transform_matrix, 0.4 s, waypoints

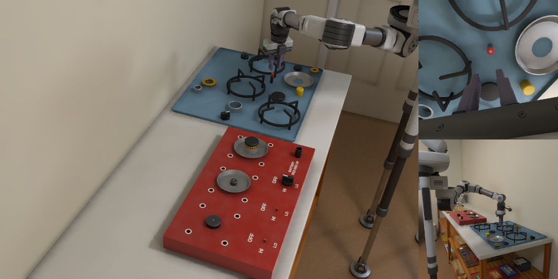R 691 23 105, 1 -1 -100, -74 -67 0, 26. Base. Camera 316 1848 1164, 26 -74 -62, -93 -36 4
matrix: 0.669 -0.743 0.007 0.691 -0.743 -0.669 -0.007 0.023 0.010 0.000 -1.000 0.105; gripper: 0.026
base: 0.000 0.000 0.000

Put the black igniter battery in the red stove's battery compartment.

matrix: 0.640 -0.769 -0.003 0.702 -0.769 -0.640 -0.001 -0.006 -0.002 0.003 -1.000 0.086
